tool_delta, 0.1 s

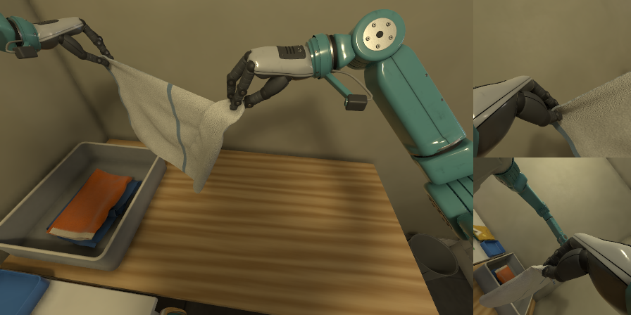R 2 204 339, -58 80 14, -81 -57 -14, 0, tips 16 39 125, 22 51 126, 5 49 125. L -338 205 558, 39 82 42, -32 55 -78, 0, tips 15 -36 125, 22 -51 126, 5 -48 125. Base. Head 6 46. Camera 768, 0 72 70, 100 0 0

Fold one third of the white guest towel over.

R507492499500503494500t503532485i497479490m500491495 L510489515503500502500t504468485i496522489m500509495 B500500500 E500500
